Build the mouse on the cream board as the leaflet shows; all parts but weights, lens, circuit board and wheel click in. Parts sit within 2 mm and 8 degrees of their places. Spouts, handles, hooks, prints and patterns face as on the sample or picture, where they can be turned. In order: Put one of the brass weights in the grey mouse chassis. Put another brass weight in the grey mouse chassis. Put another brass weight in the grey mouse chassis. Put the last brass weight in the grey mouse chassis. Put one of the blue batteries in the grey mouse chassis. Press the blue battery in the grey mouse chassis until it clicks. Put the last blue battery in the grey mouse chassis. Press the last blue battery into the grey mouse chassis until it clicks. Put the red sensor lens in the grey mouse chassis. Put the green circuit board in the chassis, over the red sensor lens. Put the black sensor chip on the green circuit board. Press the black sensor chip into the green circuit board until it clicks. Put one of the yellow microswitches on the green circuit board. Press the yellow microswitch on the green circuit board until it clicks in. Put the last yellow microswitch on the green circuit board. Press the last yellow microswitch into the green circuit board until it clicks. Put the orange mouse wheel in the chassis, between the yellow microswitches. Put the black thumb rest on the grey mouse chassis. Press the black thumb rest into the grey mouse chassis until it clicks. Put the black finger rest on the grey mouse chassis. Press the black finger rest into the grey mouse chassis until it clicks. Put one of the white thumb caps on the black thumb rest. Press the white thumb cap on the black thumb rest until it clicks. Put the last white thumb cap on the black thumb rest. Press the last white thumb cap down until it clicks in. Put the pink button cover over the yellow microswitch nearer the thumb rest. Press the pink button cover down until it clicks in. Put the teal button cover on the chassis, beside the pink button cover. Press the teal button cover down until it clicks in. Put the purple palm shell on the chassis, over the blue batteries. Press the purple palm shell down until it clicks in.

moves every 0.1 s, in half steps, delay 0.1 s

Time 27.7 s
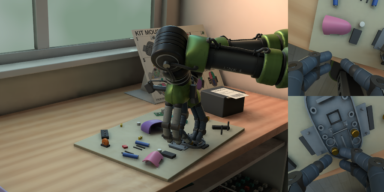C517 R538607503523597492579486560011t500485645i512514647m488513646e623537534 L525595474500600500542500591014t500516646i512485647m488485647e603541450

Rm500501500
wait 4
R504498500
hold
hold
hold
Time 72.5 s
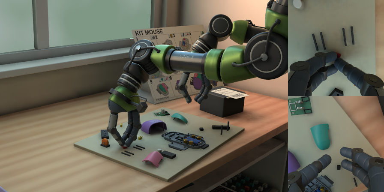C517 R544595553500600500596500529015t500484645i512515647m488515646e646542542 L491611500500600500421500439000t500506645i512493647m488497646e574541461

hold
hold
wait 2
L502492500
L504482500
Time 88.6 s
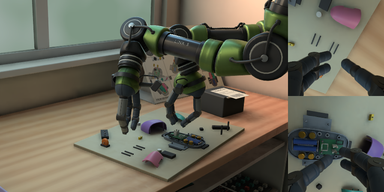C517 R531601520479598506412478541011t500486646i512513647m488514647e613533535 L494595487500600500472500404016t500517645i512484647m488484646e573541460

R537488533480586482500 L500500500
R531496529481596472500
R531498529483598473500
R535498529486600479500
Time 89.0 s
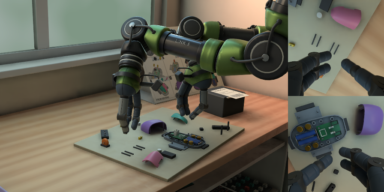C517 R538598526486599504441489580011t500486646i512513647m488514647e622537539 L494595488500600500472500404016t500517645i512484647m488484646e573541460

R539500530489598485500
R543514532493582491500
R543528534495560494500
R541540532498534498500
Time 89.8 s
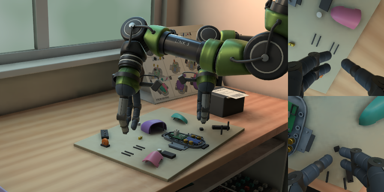C517 R551605536500600500509500600011t500486646i512513647m488514647e637541542 L494595488500600500472500404016t500517645i512484647m488484646e573541460

hold
hold
R502512500
R502524500500498500500
R502528500
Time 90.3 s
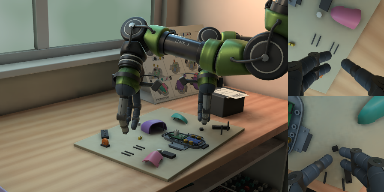C517 R551606537500600500509500600011t500486646i512513647m488514647e638541542 L494595488500600500472500404016t500517645i512484647m488484646e573541460

R502522500
hold
hold
hold
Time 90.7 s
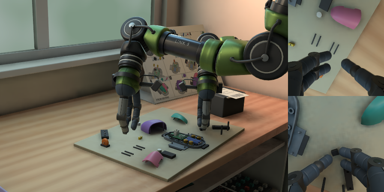C517 R551610537500600500508500600011t500486646i512513647m488514647e637541542 L494595488500600500472500404016t500517645i512484647m488484646e573541460

R502500500t500504500i500495500m500495500
Rt500505500i500494500m500494500
Rt500505500i500494500
Rt500505500i500494500m500494500
Ri500498500m500497500
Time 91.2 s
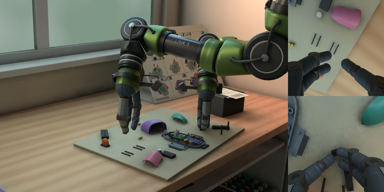C517 R551610537500600500508500600002t500490646i512509647m488509647e637541542 L494595488500600500472500404016t500517645i512484647m488484646e573541460

Rt500503498i500497498m500497498
Rt500506497i500494497m500494497
Rt500507497i500493497
hold
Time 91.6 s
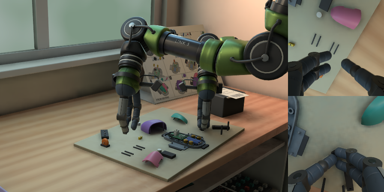C517 R551610537500600500508500600000t500493645i512507647m488505646e637541542 L494595488500600500472500404016t500517645i512484647m488484646e573541460

hold
hold
hold
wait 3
R502492500
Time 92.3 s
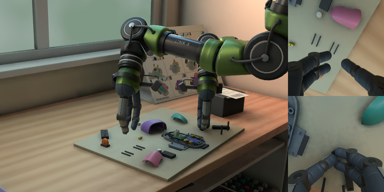C517 R551610537500600500508500600000t500493645i512507647m488503645e637541542 L494595488500600500472500404016t500517645i512484647m488484646e573541460

R502482498
R497464494500504500500
R493450489500512500500
R477456470502534500500
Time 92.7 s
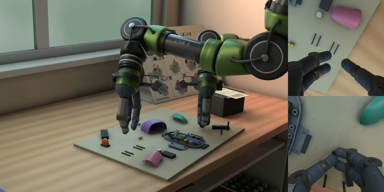C517 R551607536500600500509500600000t500494645i512507647m488503645e637541542 L494595488500600500472500404016t500517645i512484647m488484646e573541460

R463472449504556500500
R450488434504572500500
R445496429504578502500
R445498429504578502500
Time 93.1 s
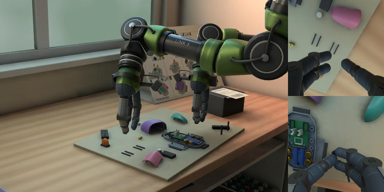C517 R544602528501600502541497591000t500494645i512507647m488503645e637541541 L494595488500600500472500404016t500517645i512484647m488484646e573541460

R449502430504574502500
R456510440504556504500
R465518453502534504500
R481516472500516502500
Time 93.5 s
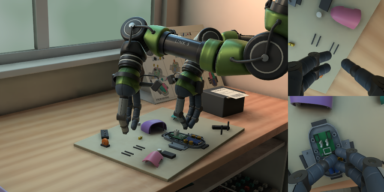C517 R535603516502600504574495567000t500494645i512507647m488503645e633540537 L494595488500600500472500404016t500517645i512484647m488484646e573541460

hold
hold
hold
R502502500502512496500
R498504500503526490500
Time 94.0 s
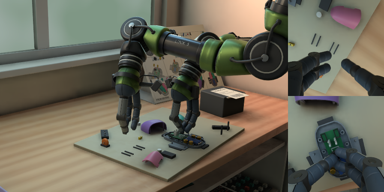C517 R533605514502600504577496564000t500494645i512507647m488503645e630539536 L494595488500600500472500404016t500517645i512484647m488484646e573541460

R496504498505534485500
R496504498505532487500
R498504498505522491500
R502506500502510498500
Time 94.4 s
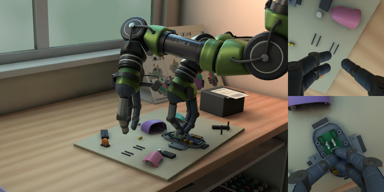C517 R532606514510599505586489550000t500494645i512507647m488503645e627538535 L494595487500600500472500404016t500517645i512484647m488484646e573541460

R504506502499504510500
R508506501498500520500
R508502501498500520500
hold
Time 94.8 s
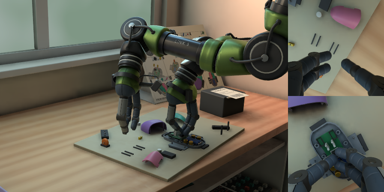C517 R532607514507600505588492546000t500494645i512507647m488503645e628539535 L494595487500600500472500404016t500517645i512484647m488484646e573541460

hold
hold
hold
hold
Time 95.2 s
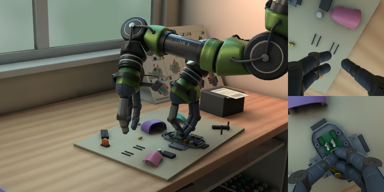C517 R533607514502600505589496546000t500494645i512507647m488503645e632540536 L494595488500600500472500404016t500517645i512484647m488484646e573541460

hold
hold
hold
hold
